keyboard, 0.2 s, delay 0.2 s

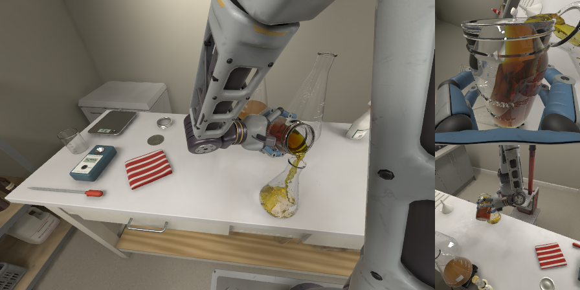R 191 291 372, 90 27 36, -9 89 -44, 78, tips 18 -46 146, 18 48 147, -18 50 146, -18 -47 146. Camera 528, 0 68 74, 100 0 0

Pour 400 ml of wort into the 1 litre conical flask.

> r1 i1 x15
